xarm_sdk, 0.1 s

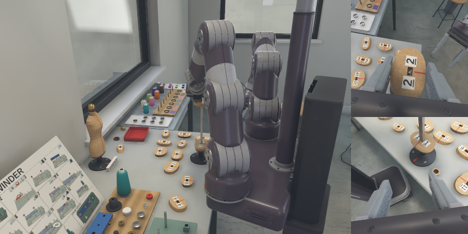R 235 -376 157, 21 73 -65, 96 -29 -1, 66. L 332 -229 299, 22 -73 -64, -96 -28 0, 58. Base. Camera -178 877 756, 46 -79 -41, -87 -49 -3
right.set_servo_cartesian([235.1, -375.7, 156.7, -179.1, -49.5, 72.5])
right.set_gripper_position(594)
left.set_servo_cartesian([332.5, -228.6, 298.7, -179.6, -50.1, -73.8])
left.set_gripper_position(528)
base.move(0.0, 0.0, 0.0)

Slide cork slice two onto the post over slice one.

right.set_servo_cartesian([235.0, -375.9, 156.7, -179.1, -49.5, 72.4])
left.set_servo_cartesian([333.1, -228.2, 281.0, -179.6, -50.1, -73.8])
left.set_gripper_position(440)
base.move(-0.1, 0.1, 0.0)
